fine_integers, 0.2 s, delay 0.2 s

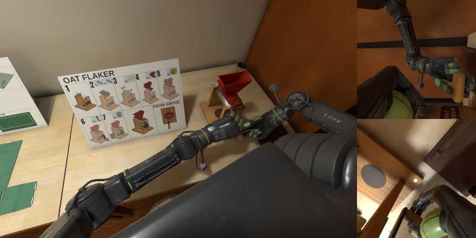R 236 -408 862, 25 93 -28, -6 -28 -96, 16, tips 16 30 124, 24 62 126, 7 62 125, -10 43 56, -22 42 51. L 261 -375 940, 45 -84 -30, 63 53 -56, 0, tips 21 -44 80, 18 -46 124, 6 -44 74, -10 -40 66, -23 -39 60. Base. Head -29 56. Camera 82 -39 1420, 49 -27 -83, -49 -87 0
23646,-40779,86230,-18490,2356,-1904,1623,1607,3040,12408,2352,6159,12555,668,6167,12519,-1023,4282,5607,-2216,4232,5058,26069,-37532,94018,4623,20007,-11387,0,2078,-4385,8029,1781,-4609,12396,573,-4392,7389,-974,-4007,6621,-2269,-3866,6012,0,0,0,-5070,9786

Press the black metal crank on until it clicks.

23455,-40732,86254,-18486,2362,-1878,176,1810,5202,11661,2171,4941,12132,599,5237,12156,-1035,4303,5610,-2156,4186,5097,27340,-37788,93988,4579,20014,-11320,0,2075,-4394,8021,1680,-4803,12494,572,-4343,7460,-976,-3970,6647,-2258,-3823,6078,-4,3,-1,-5066,9786
